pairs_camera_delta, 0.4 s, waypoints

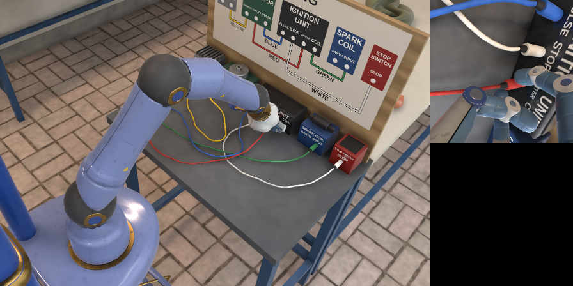R 160 -51 1266, 25 23 94, 77 -63 -5, 32, tips 0 28 102, 17 16 143, -18 10 144. Base. Camera 910, 5 -68 -73

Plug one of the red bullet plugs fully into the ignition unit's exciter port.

position x=-4 y=+5 z=-9 rotation rx=+1.8 ry=-4.5 rz=-6.1 grip=-4 thumb thumb_x=+0 thumb_y=+0 thumb_z=+1 index index_x=+0 index_y=-6 index_z=+3 middle middle_x=+1 middle_y=-1 middle_z=+1 | base forward=+0 left=+0 turn_left=+0.0
